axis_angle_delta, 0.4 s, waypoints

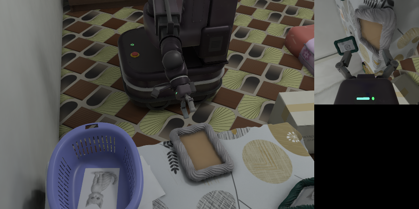R 122 744 74, -9 86 -50, 6 -50 -87, 70. Camera 366 1378 773, -15 -70 -70, -98 21 0

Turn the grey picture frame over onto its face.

position: 0.0 0.0 -3.4; rotation: -0.99 0.00 -0.15 0.3
